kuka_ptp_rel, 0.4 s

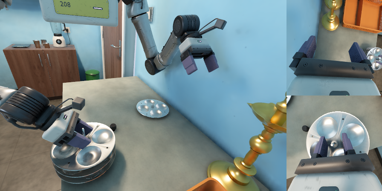R joints 20 31 -47 99 63 -52 140, 448 -76 116, 18 68 -71, 97 -25 0, 42. L joints 9 20 3 129 18 -92 10, 490 317 326, 72 0 -70, 0 -100 0, 94. Torso joints 511. Camera 793 -79 448, -76 44 -48, 45 89 9

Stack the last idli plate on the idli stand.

R: PTP_REL {A1 4.71, A2 7.10, A3 -8.00, A4 2.38, A5 4.66, A6 6.23, A7 2.53}
L: PTP_REL {A1 -0.16, A2 -0.06, A3 -0.03, A4 0.04, A5 -0.07, A6 0.10, A7 0.02}
